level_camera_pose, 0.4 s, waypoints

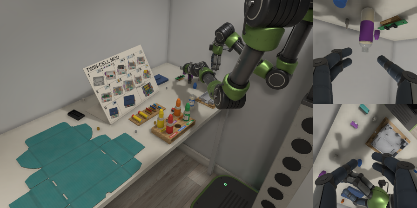R 355 560 1216, -2 100 -2, -1 -2 -100, 28, tips 0 -23 145, 12 22 146, -12 22 146. L 238 614 1292, 21 42 88, -97 0 23, 50, tips 0 34 145, 12 -33 147, -12 -33 146. Base. Camera 1545, 2 57 82, 100 -3 0
R589640554498600498499498400028t500500500i500500500m500500500 L559653573521542588403500523050t500500500i500500500m500500500 B500500500

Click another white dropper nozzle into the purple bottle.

L561667579521542588403500523050m500499500
